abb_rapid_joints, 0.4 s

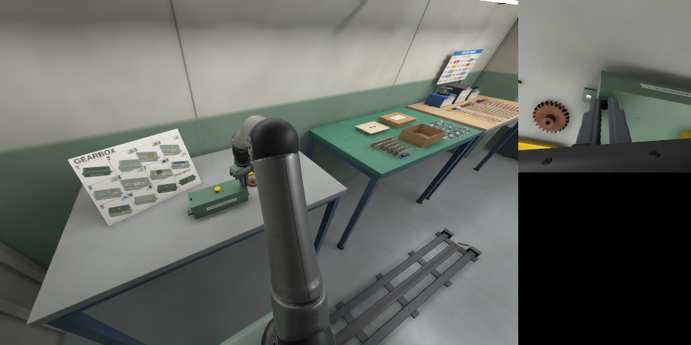R joints 12 33 2 90 -1 57 -27, 592 -103 93, 0 1 -100, -29 96 0, 8. Torso joints 488. Base. Camera 10 112 652, 70 -35 -62, -45 -90 0
MoveAbsJ [12.3,32.7,2.3,89.8,-1.1,57.4,-26.8], vmax, fine, tool0;
g_MoveTo 7.8;
Set_torso [488.0];
Set_base [0.0,0.0,0.0];

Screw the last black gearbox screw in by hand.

MoveAbsJ [3.2,33.0,-10.3,89.9,6.6,57.6,22.4], vmax, fine, tool0;
g_MoveTo 0.0;
